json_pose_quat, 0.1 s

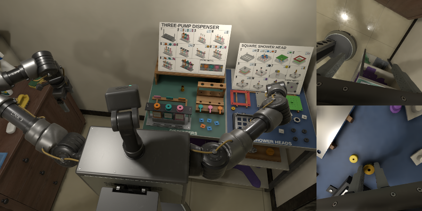R 532 -635 864, 0 1 -100, -64 -77 -1, 24. L 380 420 1166, 0 0 -100, 99 16 0, 110. Base. Camera -260 -150 2057, 58 11 -81, 11 -99 -6
{"right": {"position": [0.532, -0.635, 0.864], "rotation": [0.004, -0.940, 0.342, -0.001], "gripper": 0.024}, "left": {"position": [0.380, 0.420, 1.166], "rotation": [0.000, 0.650, 0.760, 0.001], "gripper": 0.110}, "base": [0.000, 0.000, 0.000]}

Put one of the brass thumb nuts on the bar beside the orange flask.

{"right": {"position": [0.532, -0.635, 0.869], "gripper": 0.019}}
